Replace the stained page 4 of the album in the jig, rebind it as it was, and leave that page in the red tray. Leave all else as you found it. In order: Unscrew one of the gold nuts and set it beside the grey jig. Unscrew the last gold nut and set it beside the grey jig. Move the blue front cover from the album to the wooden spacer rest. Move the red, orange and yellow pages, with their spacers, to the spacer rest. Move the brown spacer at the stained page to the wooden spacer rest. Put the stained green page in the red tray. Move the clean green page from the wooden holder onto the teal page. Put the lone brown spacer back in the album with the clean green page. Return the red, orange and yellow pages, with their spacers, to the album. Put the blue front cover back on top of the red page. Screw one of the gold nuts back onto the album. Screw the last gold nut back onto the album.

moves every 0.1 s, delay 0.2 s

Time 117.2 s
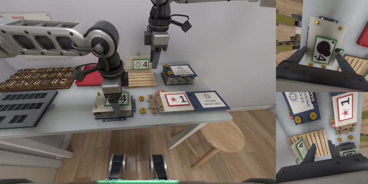C549 R513553336500600500506500400040e572494294 L478569303500600500494500600099e406513297 E500549

L500487500
L500492500
hold
hold
L500500500
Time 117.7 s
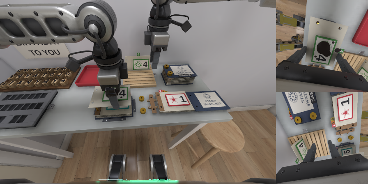C549 R513553336500600500506500400040e572494294 L478563303500600500494500600099e406510296 E500549

R500500502 L499500502
R499500513 L492500513
R498500525 L483500525500501500500
R497500534 L476500535
R497500537 L473500540500501500500
R497501539500500499500 L473501542500501500500
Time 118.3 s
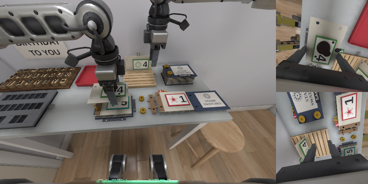C549 R513553344500600500506500400040e566497297 L473563311500600500495500600099e402512294 E500549

R497501538 L473501542
R498504529 L472500542501501500500
R499506519 L472499542
R500510510 L473500542500501500500e504498502
R500512504 L474501541e508499505
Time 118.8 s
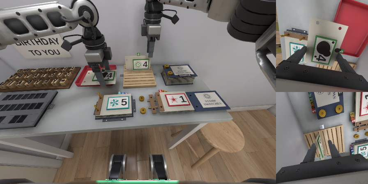C549 R512554362500600499506499400040e549505302 L458563334500600500497500600099e399515293 E500549

R501512501 L477504536501501500500
R500510500501500500460 L482511529
R500507500 L489521518501501500500
L495529509
R500500500 L498530503
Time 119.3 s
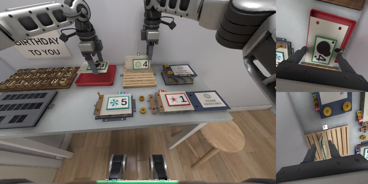C549 R512560363501600500506500400017e550507302 L446566353501600500498500600099e402518296 E500549

L500528500
L501521500
L500513500500500500511
L500506500
hold
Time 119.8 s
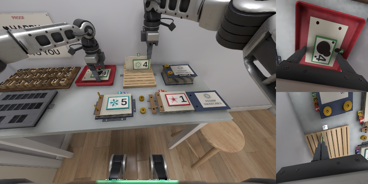C549 R512560363501600500506500400001e550507302 L445581354501600500499500600101e402523296 E500549

hold
hold
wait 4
R500494500 L500485500
R500487500 L501468499
R500480500 L502458496
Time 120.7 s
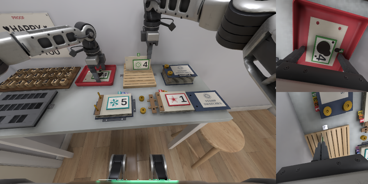C549 R512559363501600500506500400001e550507302 L445579354500600500499500600110e402523296 E500549

R500477499499500501500 L504457491501501500500
R500478493496502501500 L509462482506503499500
R500481485493505501500 L514469472511505498500
R500485478489508502500 L518476464514506497500
R500488474486509502500 L521479460515507497500e477489478
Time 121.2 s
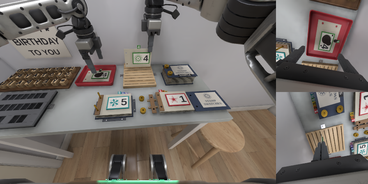C549 R512548360499600494502494400001e547503301 L449558347502600509503491600110e397514292 E500549

R501490472485510502500e507495498 L522480459515507497500
R500489471486510503500 L523480459514507497500
R501489471486510503500 L525481462514508497500
R500489472485510503500 L527482467514508497500
R500489472485510503500 L532484475515507497500
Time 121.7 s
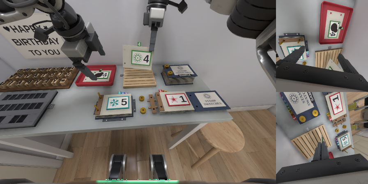C549 R512541344489594467484466407001e553501300 L462546323512592538516460590110e387509282 E500549

R499489471485510503500 L537485483515507497500
R500489472485510502500 L542486492515508497500
R500488473485509502500 L545487498515508496500
R499490477487508503500 L546488501515508496500
R499492482490507502500 L544488502515507497500e532487517
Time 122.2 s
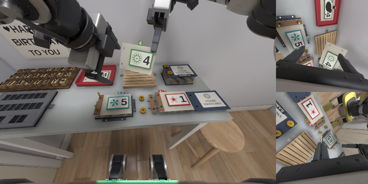C549 R511536330478582448471443423001e563501299 L481539316523578559524437574110e397503288 E500549

R500495490494504501500 L535491501512506498500e527488511
R500498497 L524493501508504498500
L512497501504502499500
hold
hold
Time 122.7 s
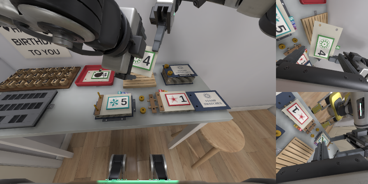C549 R511533325473576441468435431001e567502299 L498534317532565570527424559110e410498294 E500549

L499500500
hold
hold
L502505506
L505510513500501500500
L506512514
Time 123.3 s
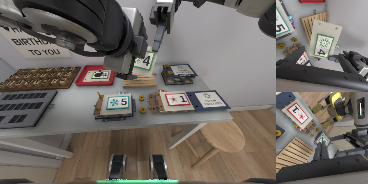C549 R511533325473576441468435431001e567502299 L498535318532564570527423558110e410498294 E500549

L505510511
L504508509
L503506506
L501503503
L500501501
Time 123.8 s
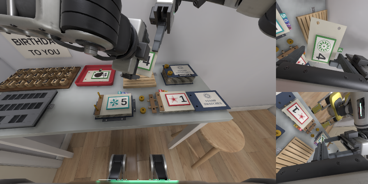C549 R511533325473576441468435431001e567502299 L501540323532564569528424558110e412502296 E500549

hold
L500500500501500500486
hold
hold
hold
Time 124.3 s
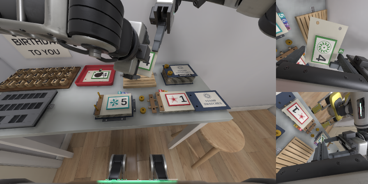C549 R511533325473576441468435431001e567502299 L501540324532564570528423558099e412502297 E500549

hold
hold
R500500500500500500519
hold
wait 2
R502496503
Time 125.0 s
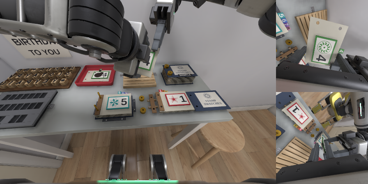C549 R511533325473576441468435431020e567502299 L501540324532564570528423558099e412502297 E500549

R504488509e488488498
R508487511502499500508e487480495
R511495505505497499500e499484493
R515508496509494498518 L497503497496499501500
R519519488513491498500 L492507493490495502500
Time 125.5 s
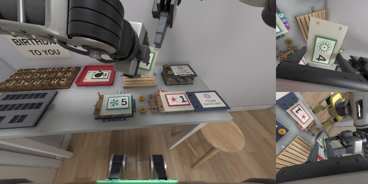C549 R514530328475578443469438428028e564496297 L501541324532564570528423558099e412503297 E500549

R521525483515490498515 L488510490487493502500
R521527482515490497500 L486511488485492502500
R520527483515490497515 L485512488484491503500
R519527483515490497500 L485512487484491503500
R520527483515490498515 L486511487484492503500
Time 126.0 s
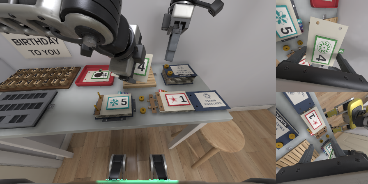C549 R525543320487592463481461410072e583493289 L494546318521580556522441577099e411503296 E500549

R520526483515490498500 L485511487484492503500
R520526483514490497515e526500480 L486511487485492503500
R519526483514490497500 L486510487485491503500
R517523484513491497508 L486510487484491503500
R513518488510493498500 L486510486484492503500
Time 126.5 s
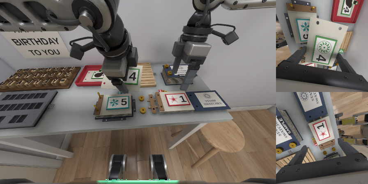C549 R536557310497599489498489401102e598494278 L486552311509594532511467594099e409505296 E500549

R508511493506495499500 L486510486484492503500
R503504497 L487510487485492502500
R501501499 L489512489487493502500e495505499
L491514492490495502500
L495516495495497501500
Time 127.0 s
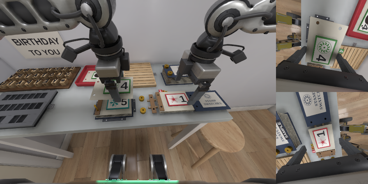C549 R539563307499600500506500400110e603496274 L479558304502600505497496600099e406509296 E500549

L498517498
L500513499
L500506500500500500500
hold
hold
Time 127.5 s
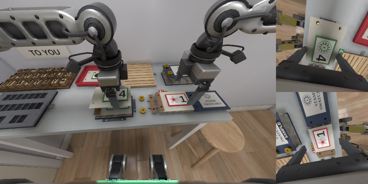C549 R539563307499600499506499400110e603496274 L478565303500600500494500600099e405512297 E500549

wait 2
L500502500
L499505500500500501500
L499507500
L500507500
L500510500
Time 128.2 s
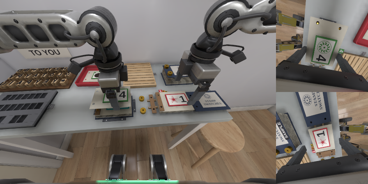C549 R539563307499600499506499400110e603496274 L477567303500600500494500600099e406513297 E500549

L500513500
L500515500
L500515500
L500514500
L500510500500500499510
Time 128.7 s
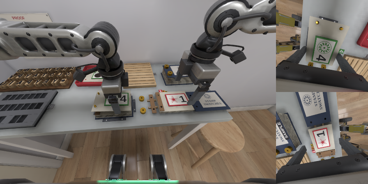C549 R539563307499600499506499400110e603496274 L477573303499600500494500600100e406516298 E500549

L500505500
hold
hold
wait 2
L500486500
L499472500
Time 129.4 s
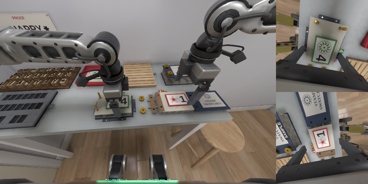C549 R539563307499600499506499400110e603496274 L477576303500600500494500600110e405518298 E500549

L494465500
R498500500 L487467499
R489499499 L473478498
R477499498 L459490497
R465498497 L452498497e460504468
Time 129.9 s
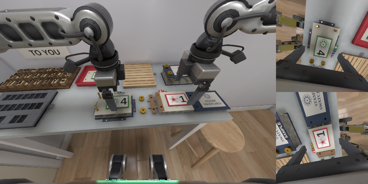C549 R537563306499600499506499400110e601495275 L471561303500600500494500600110e399512293 E500549

R458498497 L451500497e461506464
R456499497 L450501496e464509461
R458502497501499500500 L450501496e467510459
R471512497 L450500496
R485523499 L450500496
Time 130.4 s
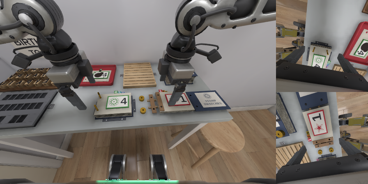C549 R518562305500600499506499400110e583489286 L447560301500600500494500600110e378516273 E500549

R495524500 L450501497
R499517500 L450501497
R500508499 L450500496
L451500496
R500500500 L453501497
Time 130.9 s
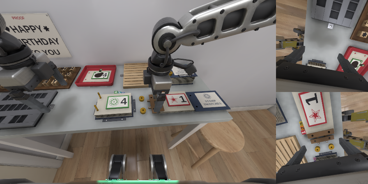C549 R512572305500600500507500400110e579493291 L416561299500600500494500600110e367523249 E500549

L456501497
L466500497
L477500498
L489500500
hold
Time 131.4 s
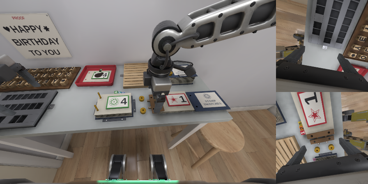C549 R512572305500600500507500400110e579493291 L396561298500600500495500600110e365526236 E500549

hold
hold
hold
hold
hold
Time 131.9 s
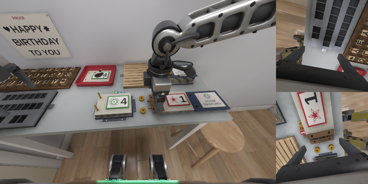C549 R512572305500600500507500400110e579493291 L395561298500600500494500600110e365526235 E500549

hold
R500508500e497500501
R500515500
R500516500499501500500
R500514500
R500511501
R500509500
